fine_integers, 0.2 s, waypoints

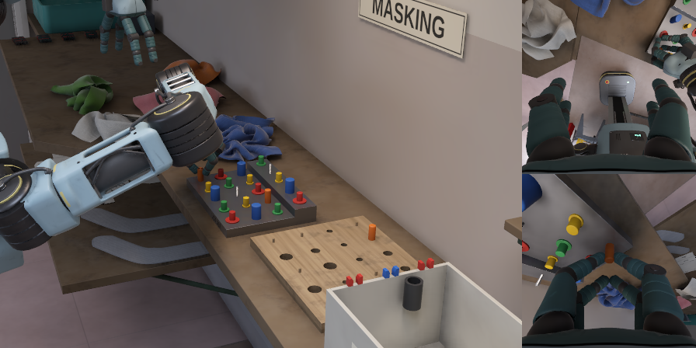R 547 -66 55, 40 18 -90, -42 91 0, 8, tips 19 -11 131, 19 13 131, -19 8 129, -19 -7 129. L 487 103 271, 0 0 -100, 0 -100 0, 112, tips 19 66 131, 19 -66 131, -19 -66 131, -19 66 131. Base. Camera -342 -1242 667, 61 68 -40, 75 -67 0
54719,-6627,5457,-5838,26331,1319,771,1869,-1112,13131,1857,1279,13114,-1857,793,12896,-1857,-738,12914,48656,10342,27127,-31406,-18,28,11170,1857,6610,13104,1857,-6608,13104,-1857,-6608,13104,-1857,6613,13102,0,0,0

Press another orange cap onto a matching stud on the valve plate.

54698,-6602,5435,-5842,26329,1326,0,1869,-787,13004,1957,779,12914,-1857,797,12870,-1857,-743,12886,48636,10343,27131,-31407,-17,17,11170,1857,6610,13104,1857,-6608,13104,-1857,-6608,13104,-1857,6614,13102,-1,21,-1
